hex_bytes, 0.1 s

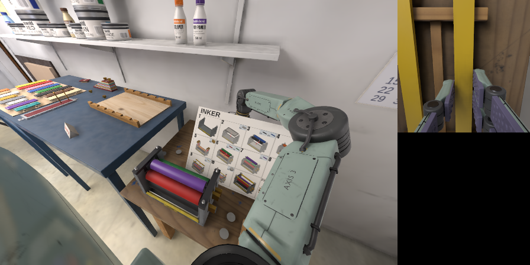R 220 506 576, 0 100 0, 42 0 91, 20. Base. Head 32 39. Camera 1356, 0 64 77, 100 0 0

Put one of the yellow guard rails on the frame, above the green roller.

7FE8027E3800800800FFF800800800800800
